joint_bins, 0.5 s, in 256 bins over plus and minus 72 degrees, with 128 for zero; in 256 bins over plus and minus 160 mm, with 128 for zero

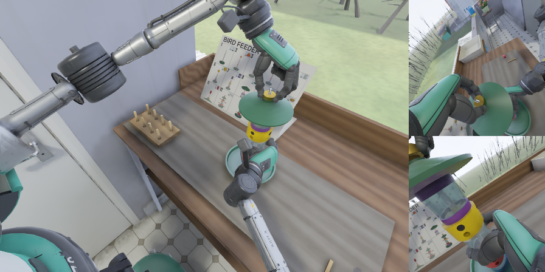R joints 51 33 -69 103 -9 -55 147, 592 1 1072, 58 71 -40, 78 -63 1, 42, tips 16 17 124, 23 72 125, 7 76 125, -11 44 56, -22 42 51. L joints 97 12 -65 49 98 -83 -35, 584 -7 1261, 0 0 -100, -27 96 0, 20, tips 20 -29 124, 22 -64 126, 7 -64 124, -10 -43 56, -22 -42 51. Torso joints 370. Base. Camera 200 -159 1538, 48 47 -74, 69 -73 -1

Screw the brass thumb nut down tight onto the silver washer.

128 128 128 128 128 128 128 71 127 128 128 128 128 127 128 128 127 128 128 128 128 128 128 128 125 129 122 130 125 120 14 126 128 128 128 128 128 128 128 128 128 128 128 128 128 128 128 128 128 128
